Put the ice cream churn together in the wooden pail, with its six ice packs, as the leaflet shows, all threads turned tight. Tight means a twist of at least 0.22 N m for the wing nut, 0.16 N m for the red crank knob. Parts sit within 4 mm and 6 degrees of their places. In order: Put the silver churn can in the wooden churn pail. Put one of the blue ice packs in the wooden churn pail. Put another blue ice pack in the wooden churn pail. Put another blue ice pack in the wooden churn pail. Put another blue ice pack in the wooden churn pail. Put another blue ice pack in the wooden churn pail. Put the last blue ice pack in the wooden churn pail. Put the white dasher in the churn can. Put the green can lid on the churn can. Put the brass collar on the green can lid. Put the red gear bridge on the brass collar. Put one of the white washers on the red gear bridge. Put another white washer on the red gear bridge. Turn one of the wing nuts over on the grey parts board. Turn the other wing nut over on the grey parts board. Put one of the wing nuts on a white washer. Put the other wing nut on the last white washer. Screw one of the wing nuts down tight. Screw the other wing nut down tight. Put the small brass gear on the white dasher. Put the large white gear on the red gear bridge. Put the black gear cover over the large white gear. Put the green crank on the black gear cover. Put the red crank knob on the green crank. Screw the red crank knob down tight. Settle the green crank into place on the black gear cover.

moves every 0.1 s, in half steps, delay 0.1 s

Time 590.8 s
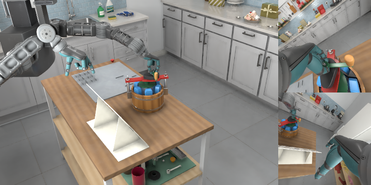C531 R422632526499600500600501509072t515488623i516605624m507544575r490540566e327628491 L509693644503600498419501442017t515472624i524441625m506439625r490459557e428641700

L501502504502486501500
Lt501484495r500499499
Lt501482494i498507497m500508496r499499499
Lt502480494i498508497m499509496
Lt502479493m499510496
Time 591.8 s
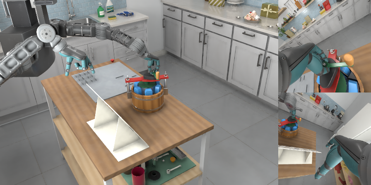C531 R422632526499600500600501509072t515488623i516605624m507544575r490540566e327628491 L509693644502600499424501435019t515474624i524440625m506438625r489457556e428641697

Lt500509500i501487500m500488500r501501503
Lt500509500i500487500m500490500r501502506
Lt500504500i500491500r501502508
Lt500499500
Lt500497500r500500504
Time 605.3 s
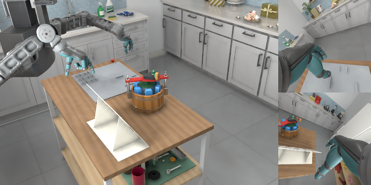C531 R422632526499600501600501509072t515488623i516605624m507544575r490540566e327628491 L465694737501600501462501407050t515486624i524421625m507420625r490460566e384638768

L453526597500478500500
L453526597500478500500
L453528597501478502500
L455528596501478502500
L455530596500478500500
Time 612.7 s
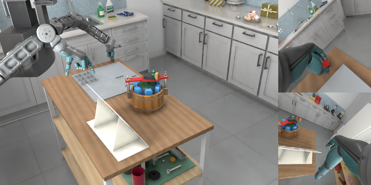C531 R422632526499600500600501509072t515488623i516605624m507544575r490540566e328628491 L422748824499600501526501404024t515473624i524433625m506434625r490458557e364641775

Lt502489497r500499499
hold
hold
hold
L501478498
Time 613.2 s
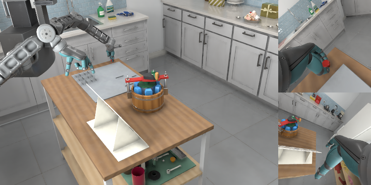C531 R422632526499600500600501509072t515488623i516605624m507544575r490540566e328628491 L422748824499600501526501404024t515473624i524433625m506434625r490457556e364641775

L503452495500502500500
L509428481500508500500
L518416461500512500500t501488497i499508498
L527416444500514500500t501487497m500505498
L532424432500514500500t501485496i498509497m500506497
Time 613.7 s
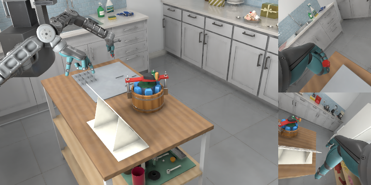C531 R422632526499600500600501509072t515488623i516605624m507544575r490540566e328628491 L425732818500600501520501402024t515473624i524433625m506434625r490457556e356635777

L538434422500514500500t501484495i498510497m500507497
L540442415498514501500
L541450413498516501500
L541454411500516500500t501484496m499506498
L542456409500516500500
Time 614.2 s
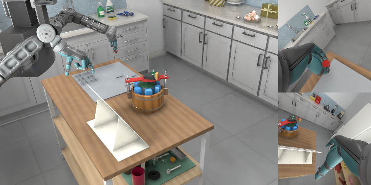C531 R422632526499600500600501509072t515488623i516605624m507544575r490540566e328628491 L437714793500600501505501400023t515473624i523434625m507435624r490457556e353632777

L544460408498518501500
L544464408499520502500
L544464408501518502500
L545466406500518500500
L545468406498520501500
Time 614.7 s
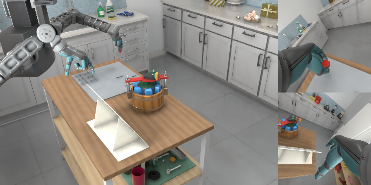C531 R422632526499600500600501509072t515488623i516605624m507544575r490540566e328628491 L449703768500600501487501401023t515473624i523434625m506435624r490457556e363635776

L543470406498522501500e555506488
L545472406500522500500e560500485
L545472406499522498500
L545474404500522500500
L545476404500522500500
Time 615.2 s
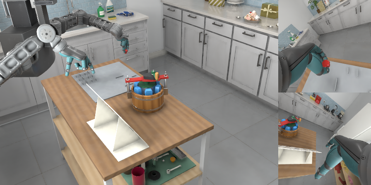C531 R422632526499600500600501509072t515488623i516605624m507544575r490540566e327628491 L461696742500600501467501406023t515473624i523434625m506435624r490457556e379636770

L547476403498522501500
L545476404498520501500
L545476404500520500500
L545480404500522500500e567494451
L547480403499520498500
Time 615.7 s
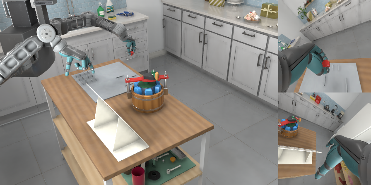C531 R422632526499600500600501509072t515488623i516605624m507544575r490540566e327628491 L473690718500600501451500413023t515473624i523434625m506435624r490457556e394638762

L547480405499520498500
L545482404500520500500
L545482404500518500500
L547482403499516498500
L546484401498516499500e550490427
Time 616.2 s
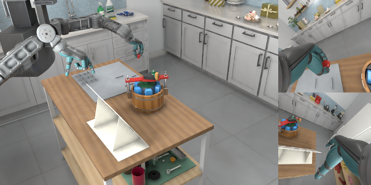C531 R422632526499600500600501509072t515488623i516605624m507544575r490540566e327628491 L487684689500600501435501424023t515473624i523434625m506435624r490457556e414637742

L546486401498518501500
L547486403500516500500
L547486403499514498500
L546488401499514498500
L545490404499514498500e527486407
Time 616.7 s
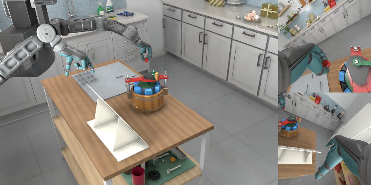C531 R422632526499600500600501509072t515488623i516605624m507544575r490540566e327628491 L500681662500600500424500434023t515473624i523434625m506435624r490457556e426635718

L541494411499512498500
L534498425499510498500
L523510450499508498500
L513516473
L505514490t500484495
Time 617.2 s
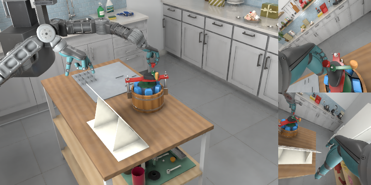C531 R422632526499600500600501509072t515488623i516605624m507544575r490540566e327628491 L508681645500600500419500441023t515473624i523434625m506435624r490457556e429634701

hold
hold
hold
hold
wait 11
L502504499499500502500t502484496
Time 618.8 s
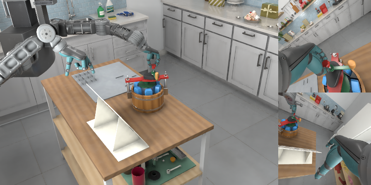C531 R422632526499600500600501509072t515488623i516605624m507544575r490540566e327628491 L508682644501600500419501441023t514472624i523434625m506434624r490457556e429635700

L502508499
L499514498500500500500
L498516499
L498516501
hold
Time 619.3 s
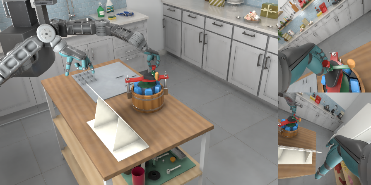C531 R422632526499600500600501509072t515488623i516605624m507544575r490540566e327628491 L508685644500600500419500441023t514472624i523434625m506435624r490457556e429637699

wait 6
Lt502489498i499506499m500503499
Lt500497500i500501500m500501500
Lt500501500i500498500m500498500
Lt500503500i500496500m500496500
Lt500506499i500493500m500493500r500500501
Lt501509499i500491500m500491500r500502505
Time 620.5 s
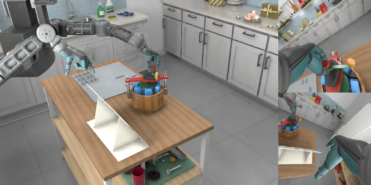C531 R422632526499600500600501509072t515488623i516605624m507544575r490540566e327628491 L508686644500600500419500441031t514477624i523430625m506431624r490457556e429637700

Lt501507500i500494500m500493501r500503506
Lt501503500r500502507
Lr500501505
hold
Lr500500502
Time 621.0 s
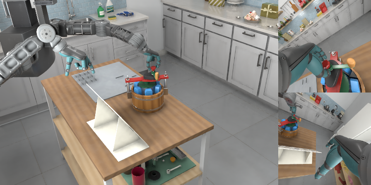C531 R422632526499600500600501509072t515488623i516605624m507544575r490540566e327628491 L508686644500600500419500441043t515483624i523424625m506424625r490460565e429637699

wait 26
L502500499500496500500
L502498501502492499500
L502498501502490501500
L502498501502490501500
hold
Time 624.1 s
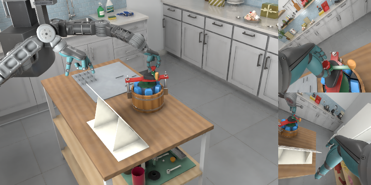C531 R422632526499600500600501509072t515488623i516605624m507544575r490540566e327628491 L509686644500600501423500436043t515483624i523424625m506424625r490460566e429636696

hold
hold
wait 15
L504500505
L507500510500498500500
L509500510
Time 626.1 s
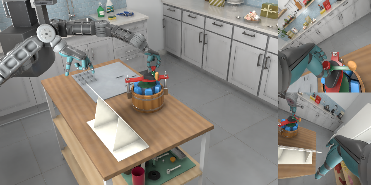C531 R422632526499600500600501509072t515488623i516605624m507544575r490540566e327628491 L509686645500600501424501435043t515483624i523424625m506424625r490460566e429636696

L509500508
L504500513
L500500521499500498500t501496500
L501502525t500494500
L505502526t500493500
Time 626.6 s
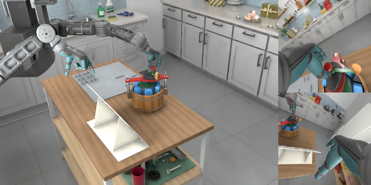C531 R422632526499600500600501509072t515488623i516605624m507544575r490540566e327628491 L510686648500600501424500435048t515487624i523424625m506424625r490460566e429637698

L513500523t500491500
L518500520t501489500
L522498512t503488500
L524498503t506489500
L523498493t508491499
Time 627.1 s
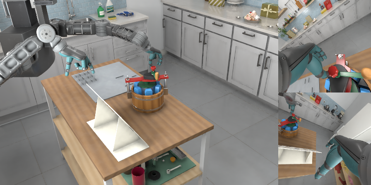C531 R422632527499600500600501509072t515488623i516605624m507544575r490540566e327628491 L513686653500600501424500435043t510483624i523424625m506424625r490460566e429637700

L521500486
L515500479t508500500
L508500477t507504501
L501502475t506507501
L494502473t504510501
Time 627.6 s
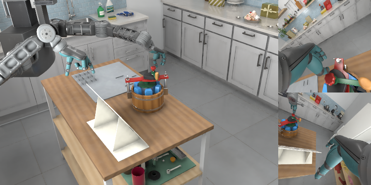C531 R423632526499600500600501509072t515488623i516605624m507544575r490540566e327628491 L518686651500600501424501435033t516472623i523424625m506424625r490460566e429637693

L489504476t501512501e500494487
L482504480t498513502
L478504488t495513501
L474504497t493511501
L476502505t492508500
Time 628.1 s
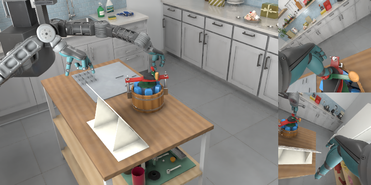C531 R422632526499600500600501509072t515488623i516605624m507544575r490540566e327628491 L514686645501600501424501435044t522483625i523424625m506424625r490460566e429636693

L481502512t491504500
L484502517t492501500
L489500520t494497500
L497500520t497496500
L504500520t499494500
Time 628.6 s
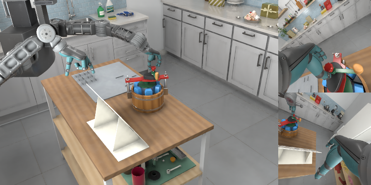C531 R422632526499600500600501509072t515488623i516605624m507544575r490540566e327628491 L510686649501600501424501435050t512489625i523424625m506424625r490460566e429637700

L511500518t500494499
L517500514t502494499
L519500509t503493499
L522498504t505492500
L524498495t507492500
